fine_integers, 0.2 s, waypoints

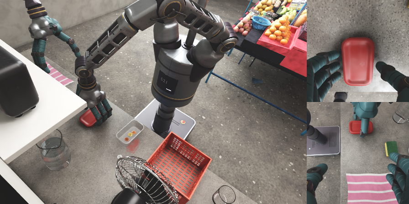R 603 -478 235, 3 47 -88, 100 -5 0, 184, tips 0 -108 232, 37 105 235, 0 105 235, -37 105 235. L 642 -200 39, -6 0 -100, -1 -100 0, 108, tips 0 69 232, 37 -67 235, 0 -67 234, -37 -67 235. Camera 1099 378 969, -61 -29 -74, -57 81 15
60264,-47850,23539,-19998,-19082,-5016,18429,0,-10794,23171,3685,10511,23477,0,10465,23450,-3685,10455,23497,64207,-19953,3912,-31370,86,972,10822,0,6947,23197,3685,-6674,23469,0,-6704,23446,-3685,-6671,23469

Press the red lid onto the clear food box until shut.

60196,-47851,23541,-19995,-19074,-5021,18525,0,-10896,23207,3685,10401,23449,0,10472,23442,-3685,10492,23488,64158,-19951,2826,-31417,228,878,10901,0,7010,23196,3685,-6699,23467,0,-6709,23479,-3685,-6708,23466
